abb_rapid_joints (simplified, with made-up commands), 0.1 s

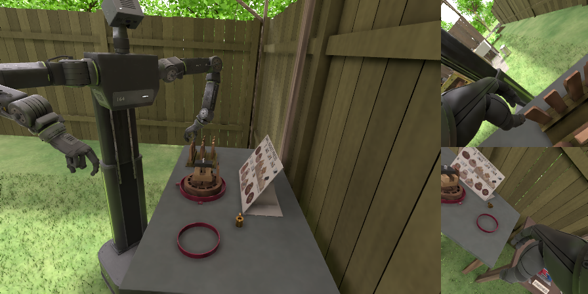R joints 93 90 -104 118 95 -44 -16, 433 -330 370, 0 1 -100, 76 65 1, 50, tips 13 8 105, 20 70 105, 5 71 105, -8 33 55, -17 32 50. L joints -19 101 -57 122 106 -37 -137, 73 372 179, 0 0 -100, 74 67 0, 21, tips 13 -23 104, 20 -56 105, 5 -56 105, -8 -34 55, -18 -33 50. Torso joints 923. Base. Camera 1120 -489 715, -62 68 -39, 72 69 5
T_ROB_R: MoveAbsJ [93.2,89.6,-104.2,118.2,94.7,-43.8,-16.1], v10, fine, tool0;
T_ROB_R: g_MoveTo 49.8;
T_ROB_R: Set_thumb [12.5,8.1,104.7];
T_ROB_R: Set_index [19.9,70.4,105.2];
T_ROB_R: Set_middle [5.0,70.6,105.4];
T_ROB_R: Set_ring [-8.1,33.5,55.3];
T_ROB_R: Set_little [-17.5,32.4,49.8];
T_ROB_L: MoveAbsJ [-19.5,100.8,-56.6,122.4,105.6,-36.5,-137.1], v10, fine, tool0;
T_ROB_L: g_MoveTo 21.0;
T_ROB_L: Set_thumb [12.9,-22.6,104.3];
T_ROB_L: Set_index [20.1,-56.4,104.9];
T_ROB_L: Set_middle [5.5,-56.1,105.1];
T_ROB_L: Set_ring [-8.1,-34.1,55.2];
T_ROB_L: Set_little [-18.3,-32.8,50.1];
Set_torso [923.2];
Set_base [0.0,0.0,0.0];

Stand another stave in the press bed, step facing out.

T_ROB_R: g_MoveTo 49.6;
T_ROB_R: Set_thumb [12.5,8.3,104.7];
T_ROB_R: Set_index [19.9,70.6,105.2];
T_ROB_R: Set_middle [4.9,70.4,105.4];
T_ROB_R: Set_ring [-8.1,33.5,55.5];
T_ROB_R: Set_little [-18.1,32.4,49.2];
T_ROB_L: MoveAbsJ [-19.8,96.3,-55.8,118.4,103.4,-38.2,-136.6], v200, fine, tool0;
T_ROB_L: g_MoveTo 16.8;
T_ROB_L: Set_thumb [12.9,-24.6,104.2];
T_ROB_L: Set_index [20.1,-55.5,104.9];
T_ROB_L: Set_middle [5.5,-54.1,105.1];
T_ROB_L: Set_ring [-8.1,-33.5,54.9];
T_ROB_L: Set_little [-17.3,-32.8,50.1];
Set_base [0.1,0.1,0.0];
